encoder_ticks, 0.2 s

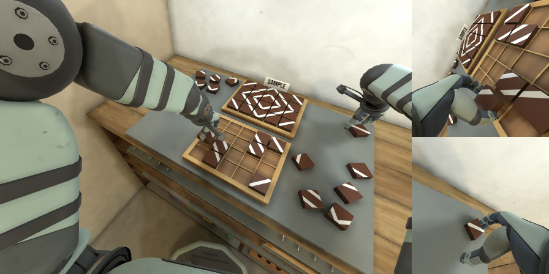R joints 124 23 18 61 53 -17 2, 624 -443 77, -2 0 -100, 55 -84 -1, 65, tips 13 0 104, 20 78 105, 5 78 106, -8 34 56. L joints 154 -6 22 115 9 -7 -7, 489 68 78, -6 15 -99, -92 36 11, 45, tips 12 -9 104, 20 -67 105, 5 -66 105, -9 -36 47. Torso joints 635. Base. Camera 129 12 521, 61 11 -79, 17 -99 0
3463,2307,2250,2742,2657,1851,2068,65,13,0,104,20,78,105,5,78,106,-8,34,56,3799,1976,2295,3357,2154,1967,1971,45,12,-9,104,20,-67,105,5,-66,105,-9,-36,47,635,0,0,2048

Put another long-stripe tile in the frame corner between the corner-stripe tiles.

3337,2231,2142,2507,2663,1687,2130,65,13,0,104,20,78,105,5,77,106,-8,34,56,3798,1976,2294,3358,2153,1969,1970,31,13,-26,102,20,-58,104,5,-57,103,-9,-36,47,636,0,0,2048
